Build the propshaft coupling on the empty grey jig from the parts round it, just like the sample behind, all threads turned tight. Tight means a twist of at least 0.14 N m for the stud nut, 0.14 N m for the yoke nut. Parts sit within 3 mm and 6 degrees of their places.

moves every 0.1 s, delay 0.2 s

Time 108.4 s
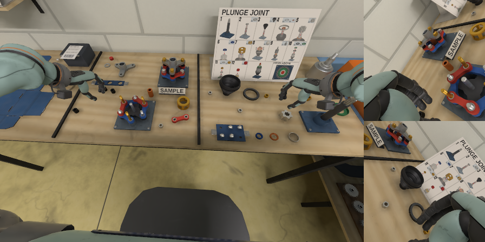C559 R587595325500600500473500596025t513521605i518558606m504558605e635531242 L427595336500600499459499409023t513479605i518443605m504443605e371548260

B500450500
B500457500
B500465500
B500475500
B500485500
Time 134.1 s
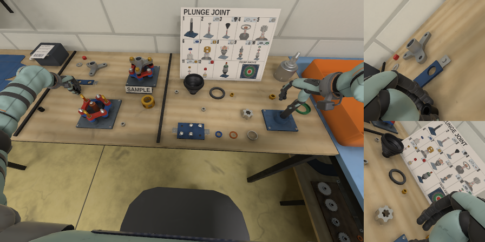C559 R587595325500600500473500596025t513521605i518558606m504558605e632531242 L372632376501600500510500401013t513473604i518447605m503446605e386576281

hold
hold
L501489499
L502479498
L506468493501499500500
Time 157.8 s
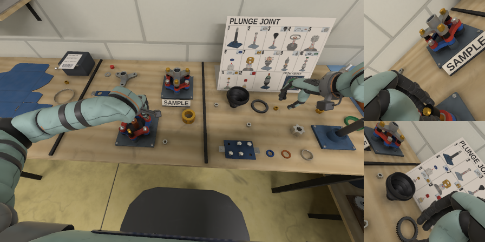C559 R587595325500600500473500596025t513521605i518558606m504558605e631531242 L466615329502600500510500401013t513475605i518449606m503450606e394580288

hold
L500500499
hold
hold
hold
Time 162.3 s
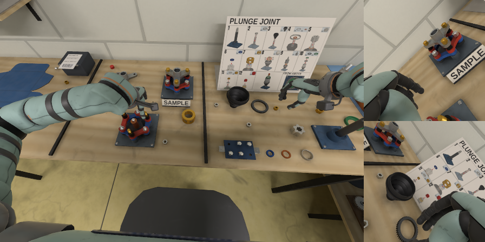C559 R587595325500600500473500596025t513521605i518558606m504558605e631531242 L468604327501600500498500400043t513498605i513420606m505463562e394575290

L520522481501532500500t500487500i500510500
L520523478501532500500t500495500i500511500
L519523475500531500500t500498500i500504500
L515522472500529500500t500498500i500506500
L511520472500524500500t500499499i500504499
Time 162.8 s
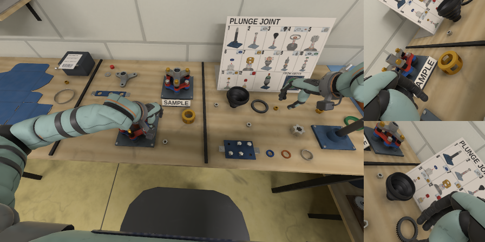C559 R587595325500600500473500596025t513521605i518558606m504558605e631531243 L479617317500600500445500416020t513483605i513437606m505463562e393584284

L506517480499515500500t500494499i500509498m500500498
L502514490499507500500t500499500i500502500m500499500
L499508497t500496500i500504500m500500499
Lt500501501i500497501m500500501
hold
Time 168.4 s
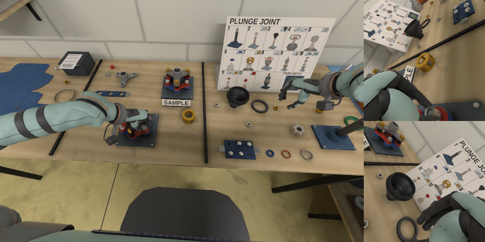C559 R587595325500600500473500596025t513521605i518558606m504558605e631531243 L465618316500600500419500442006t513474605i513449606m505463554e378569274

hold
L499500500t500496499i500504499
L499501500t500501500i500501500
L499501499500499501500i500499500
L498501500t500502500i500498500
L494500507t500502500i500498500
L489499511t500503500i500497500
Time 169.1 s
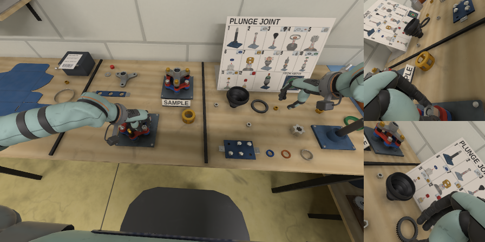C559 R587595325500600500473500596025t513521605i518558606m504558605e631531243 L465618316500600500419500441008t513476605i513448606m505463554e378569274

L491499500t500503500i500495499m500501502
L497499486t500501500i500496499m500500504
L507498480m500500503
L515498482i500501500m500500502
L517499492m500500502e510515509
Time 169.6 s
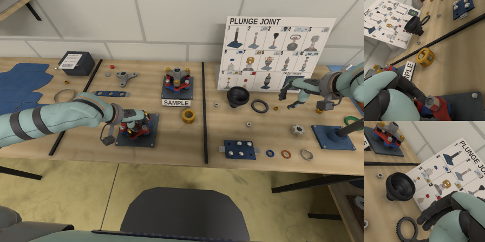C559 R587595325500600500473500596025t513521605i518558606m504558605e632531242 L463619314500600500419500441015t512479605i512438606m505463557e376568272

L514499504e511513511
L503499515m500500502e507504509
L492498520m500500502
L485498515
L481499507t495495499m500500502
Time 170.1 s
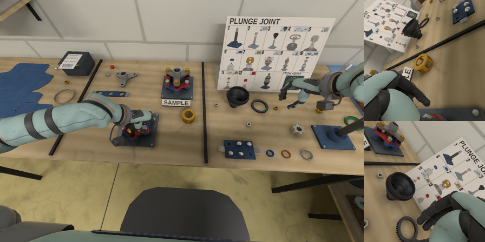C559 R587595325500600500473500596025t513521605i518558606m504558605e631531243 L467618317499600500419499441016t517482605i513443606m505464560e380571276

L487499494t497494499m500500502
L496498483t499498500
L506499480
L515499482
L517499491
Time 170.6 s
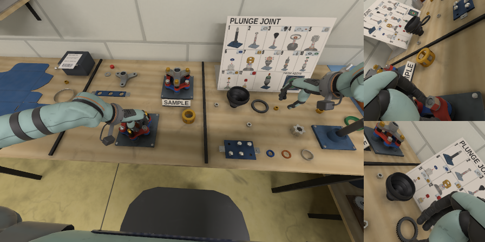C559 R587595325500600500473500596025t513521605i518558606m504558605e632531242 L463618314500600501419500441014t512478605i512439606m505464562e376568272

L514498504i501504499
L504499515i500501500
L493499519
L484498515
L480499508t494496499
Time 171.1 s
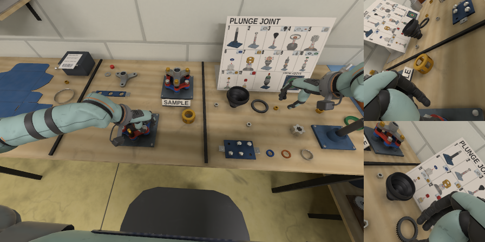C559 R587595325500600500473500596025t513521605i518558606m504558605e631531243 L467618317500600500419499441015t518482606i513443606m505464562e380571277

L487499495t496494498
L496498484t499498499
L506498480
L515499481t501501500
L517499491i501505499
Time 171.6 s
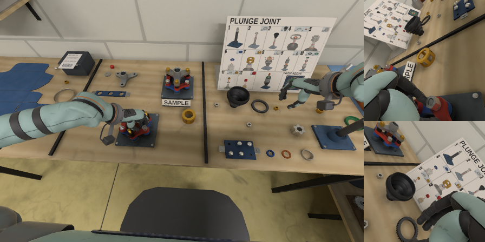C559 R587595325500600500473500596025t513521605i518558606m504558605e632531242 L463618314500600500419500441013t512477604i512439606m505464562e376568272

L513498504
L503499515
L493499519
L485499515
L481499508t494496500
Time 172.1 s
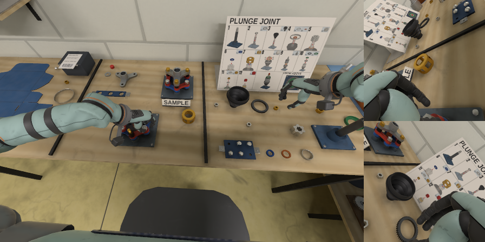C559 R587595325500600500473500596025t513521605i518558606m504558605e631531243 L467618317500600500419499441015t518482605i513444605m505464562e379571276

L487499495t495494499
L496499483t499498500
L506498479
L515498482
L517499491
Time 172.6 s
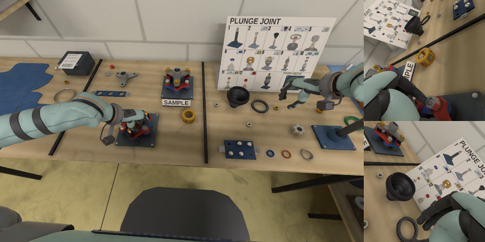C559 R587595325500600500473500596025t513521605i518558606m504558605e632531242 L463618314500600500419500441014t512477604i512439606m505464562e376568272

L514499504i501504499
L503499515i500501500
L493498519
L485498515t499500500
L481499508
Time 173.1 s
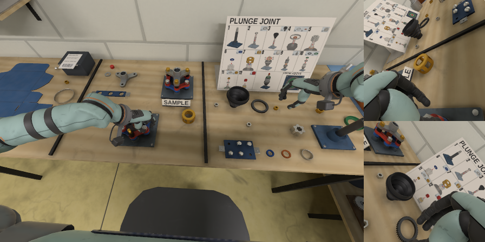C559 R587595325500600500473500596025t513521605i518558606m504558605e631531243 L467618317500600500419499441015t518481605i513444605m505464562e379571276

L486499495t496495499
L495499483t499498500
L506498480
L515498482
L518499491
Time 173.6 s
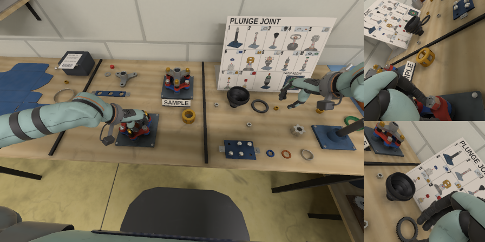C559 R587595325500600500473500596025t513521605i518558606m504558605e632531242 L463618314500600500419500441014t512478605i512438606m505464562e376568272

L514499504i501504499
L503499515
L493499519
L485498514i500499500
L481498509
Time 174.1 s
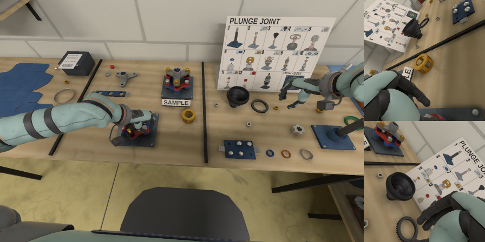C559 R587595325500600500473500596025t513521605i518558606m504558605e631531243 L467619317500600500419499441015t517482606i513444605m505464562e379571277

L487499504t496495498
Lt499498499
hold
Lt501501500
L500499498
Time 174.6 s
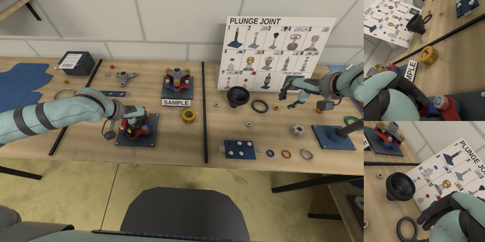C559 R587595325500600500473500596025t513521605i518558606m504558605e631531242 L462618320500600500419500441011t512477604i513443605m505464562e377568274

L499499490
L499499482
L506498480
L515499482i500502500
L518499492i501507499
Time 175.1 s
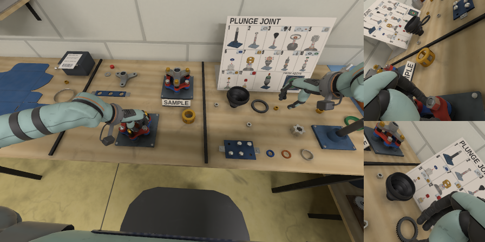C559 R587595325500600500473500596025t513521605i518558606m504558605e632531242 L463618314500600500419500441015t513478604i512438606m505464562e376568272

L514498504
L503499514i500501500
L493499520e501499502
L485499515e495495496
L481499507t494495500e491491491
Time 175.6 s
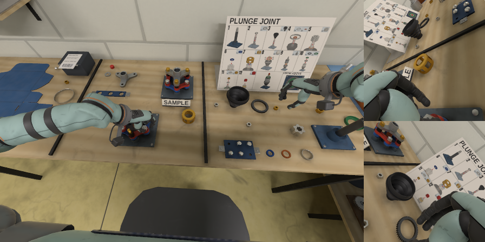C559 R587595325500600500473500596025t513521605i518558606m504558605e631531243 L467619317500600500419499441016t518482605i513443605m505464562e379571276

L486499495
L495498484t499498500
L506499479
L515498482
L518499491i501506499
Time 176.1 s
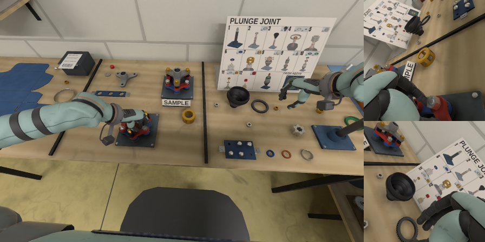C559 R587595325500600500473500596025t513521605i518558606m504558605e632531242 L463618314500600501419500441014t512478605i512438606m505464562e376568272

L514499503
L503499515i500501500
L493499520
L485498515
L481499507
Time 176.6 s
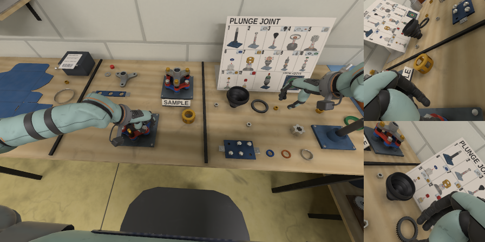C559 R587595325500600500473500596025t513521605i518558606m504558605e631531243 L467619317499600500419499441016t517482605i513443605m505464562e380571276

L486499495t496495499
L495498484t499498500
L506499479
L515499482t501500500
L518499491
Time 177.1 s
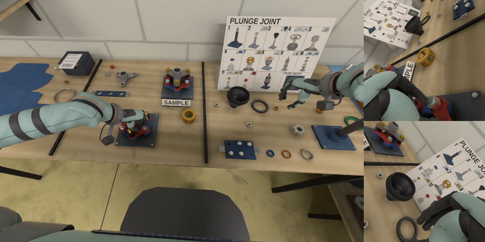C559 R587595325500600500473500596025t513521605i518558606m504558605e632531242 L463618314500600501419500441014t512478605i512438606m505464562e376568272

L514498504i501505499
L503498515i500501500
L493499519
L485499515
L481499507t494496499
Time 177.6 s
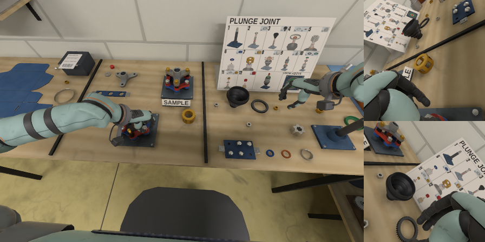C559 R587595325500600500473500596025t513521605i518558606m504558605e631531243 L467618317499600500419499441015t518482605i513443605m505464562e379571276

L487499494t496495499
L495498484t499498500
L506499480
L515499482t501500500
L517499491i501506499
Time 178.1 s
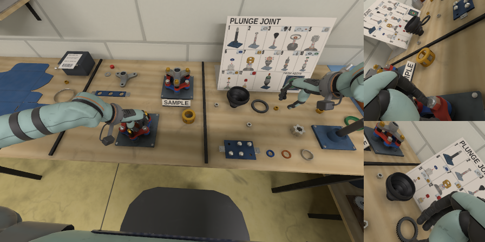C559 R587595325500600500473500596025t513521605i518558606m504558605e632531242 L463618314500600501419500441014t512477605i512438606m505464562e376568272

L514498504
L504499515
L493499519
L484498514t499500500i500499500
L481499507t494496499
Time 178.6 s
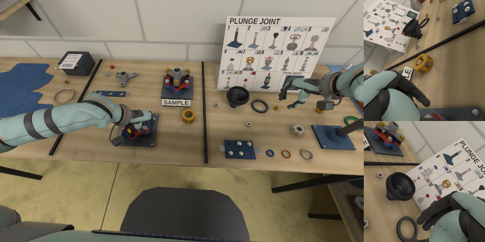C559 R587595325500600500473500596025t513521605i518558606m504558605e631531243 L467618317500600500419499441015t518481605i513444605m505464562e379571276

L487499495t495495499
L496498484t499498500
L506499480i500501500
L515499482t501501500
L517499491
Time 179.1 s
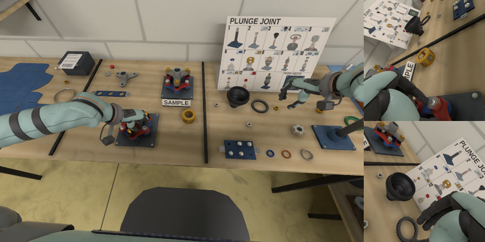C559 R587595325500600500473500596025t513521605i518558606m504558605e632531242 L463618314500600501419500441014t512477604i512438606m505464562e376568272

L513498504
L504499515
L493499519
L485498514
L482498507500498500500t496495499
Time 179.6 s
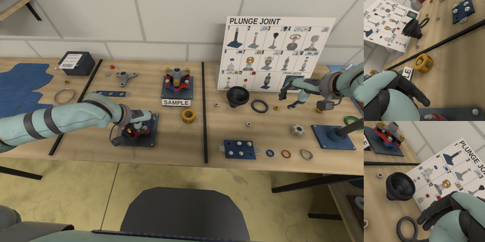C559 R587595325500600500473500596025t513521605i518558606m504558605e631531243 L467619317499600500419499441016t516483605i513443605m505464562e379571276

L493500495500486500500e497506492
L505500487500473500500t499498500e506521497
L506499489501467500500
L502499495501468500500
L500499499500479500500
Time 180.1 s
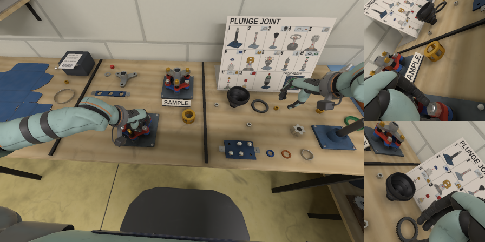C559 R587595325500600500473500596025t513521605i518558606m504558605e631531243 L464619316499600500443499418012t512478604i513443605m505464562e380575274

hold
hold
hold
hold
hold
L500499498501499499500
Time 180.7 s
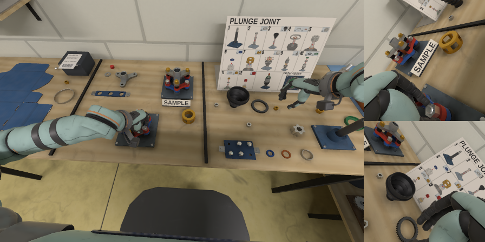C559 R587595325500600500473500596025t513521605i518558606m504558605e631531243 L464619316499600500459499409011t512478604i513443605m505464562e382579275

L501500498
hold
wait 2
Lt500495500i500505500
hold
Li500505500
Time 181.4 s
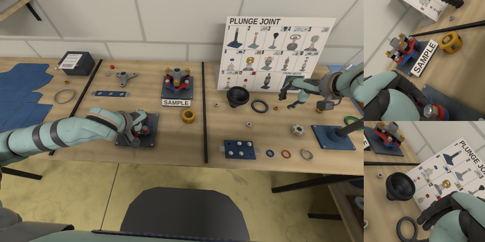C559 R587595325500600500473500596025t513521605i518558606m504558605e631531243 L464619316500600500460500408011t512478604i513444605m505464562e383580275

Lt501494498i501506498
Lt502481493i504520492m500500498
Lt503471486i506530484m500500497
L500498499500504500500t502478491i504523490
L500498499500513500500t502479492m500500497
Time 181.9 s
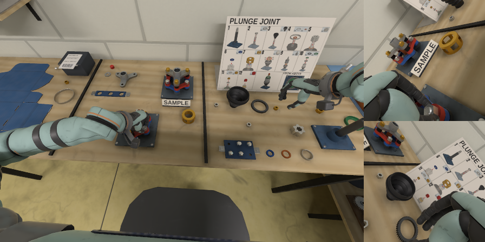C559 R587595325500600500473500596025t513521605i518558606m504558605e631531242 L464619316500600500460500408004t513472604i514448605m506464561e382580275

L499498499500519500500t501486495i502516494m500500497
L500499499500521500500t501483493i503519492
L500499499500521500500t499485494i503517493m500500497
L500498499500521500500
L500498499500521500500t498481492i504521491m500500497
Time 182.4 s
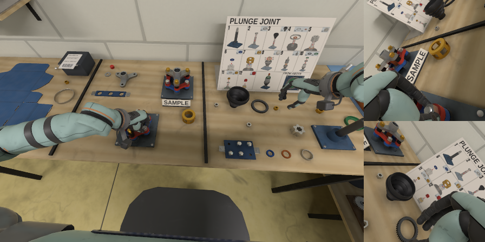C559 R587595325500600500473500596025t513521605i518558606m504558605e632531242 L465619316500600500436500423004t516472604i513448605m506464557e379573273

L501498499500522500500t498478491i505525489
L501498498500522500500t498475488i506527486m500499498
L501498498500521500500t498472486i506530484
L500498499500516500500t498469483i507533481
L499498500501508500500i507531481
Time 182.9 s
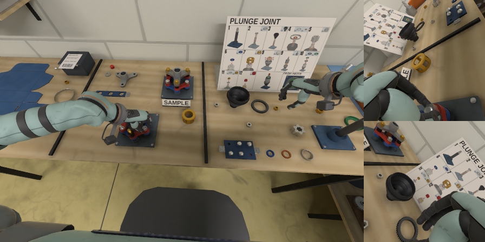C559 R587595325500600500473500596025t513521605i518558606m504558605e632531242 L465619316500600500411500454003t518472604i513448605m506463553e378567275

Li506528482
Lt499476486i506527483
Lt498483490
Lt497486492i504522487
L493498502t495500500i502508496m500500503
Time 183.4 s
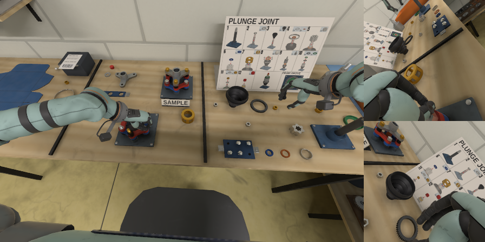C558 R586596325500600500473500596025t513521605i518558606m504558605e630532243 L465619315501600500406501465000t520457598i514457602m506463553e377567276

Lt493519507i499492502m500501508
Lt492525507i498486502m500500506
L495499501500500501500t491524507i497486502m499500505
Lt489527506
Lt488530506i500497500m500500502
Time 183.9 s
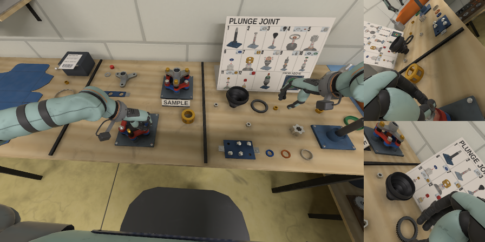C558 R586595325500600500473500596025t513521605i518558606m504558605e631531243 L465618316501600500406501465000t521458598i514447605m506463559e377566276

Lt488529504
Lt489527503m500500501
Lt496512501i500501500
Lt503495500
Lt505489500
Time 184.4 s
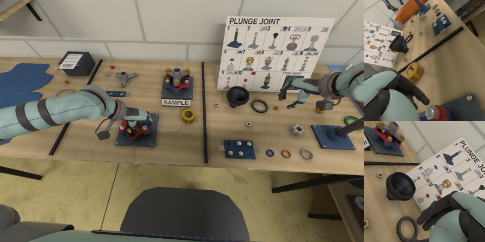C559 R587595325500600500473500596025t513521605i518558606m504558605e631531243 L465619316501600500406500465026t508491604i513441605m505463562e378566276

Lt504490500
hold
Lt501497500
hold
L500499499500497500500
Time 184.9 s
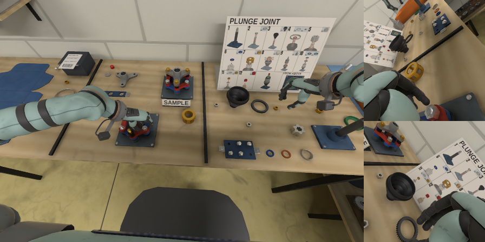C559 R587595325500600500473500596025t513521605i518558606m504558605e631531243 L465619316500600500406500465015t512481604i513442605m505463562e378566276

L500499499500492500500
L500499499500485500500
L499500499500478500500
L499500499500475500500
L499499499501475500500
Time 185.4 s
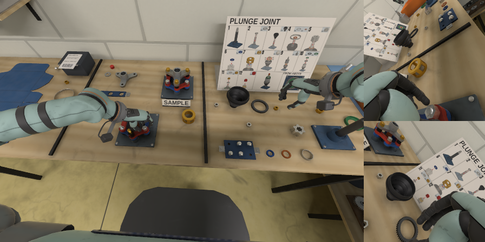C559 R587595325500600500473500596025t513521605i518558606m504558605e631531243 L465619316500600500414500449015t512480604i513442605m505463562e377568275

L500499499501478500500
L500499499500484500500
L500499499500491500500
hold
hold
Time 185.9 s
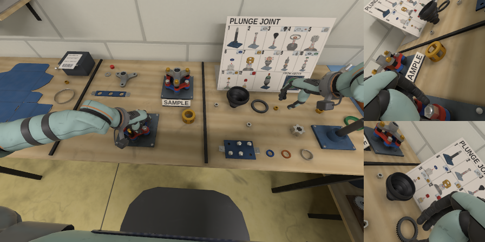C559 R587595325500600500473500596025t513521605i518558606m504558605e631531243 L465619316500600500439500421015t512480604i513442605m505463562e379573274

Lt501498500i500502500
Lt501495500i500504500
hold
Lt500496500i500504500
Lt500496500i500504500
Lt500496500i500504500
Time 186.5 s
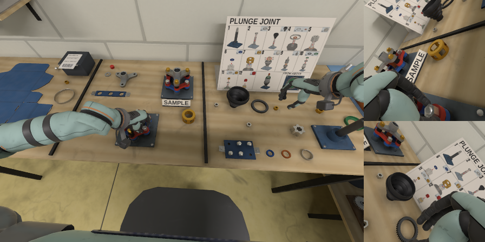C559 R587595325500600500473500596025t513521605i518558606m504558605e631531243 L464619316500600500440500420008t513475604i513446605m505463562e379573274

Lt500495500
Lt501493498i501507498
Lt502480492i503520492m500500498
Lt504469484i506531483m500500497
L500499499500501500500t504467482i507532481
L500499499500506500500t504466481i507533480m500500497
L500499500499512500500
L500499500499515500500i507532481m500500497
L500499499500515500500
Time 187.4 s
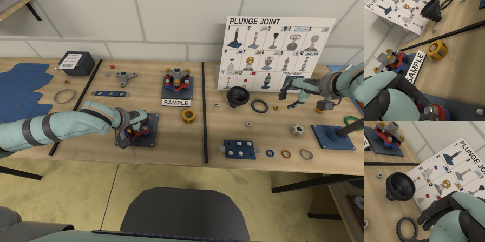C559 R587595325500600500473500596025t513521605i518558606m504558605e632531243 L465619316500600500435500424003t514472604i513449605m505463558e379571274

L500499499500515500500
L501499499500514500500t501467482m500500498
L501499499500509500500
hold
Lt498467482m500500498
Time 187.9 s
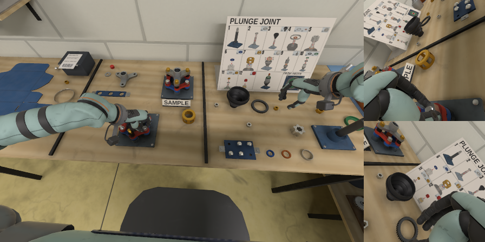C559 R587595325500600500473500596025t513521605i518558606m504558605e632531242 L464619316500600500417500444003t518472604i513449605m505463555e378567275

hold
L501499498500502500500
L501499498500508500500
L501499498500512500500t497467482m500499499
L501498498500509500500
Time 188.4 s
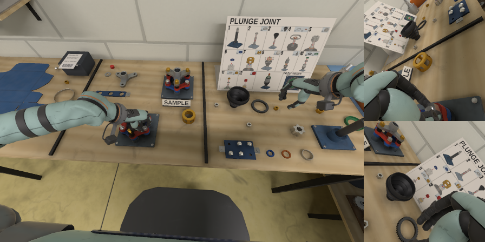C559 R587595325500600500473500596025t513521605i518558606m504558605e632531242 L464619316500600500414500449003t518472604i513449605m505463553e378567275

Lt495467482i507533480
hold
hold
Lt496482493i504518492
L501497498t501500500i500501500
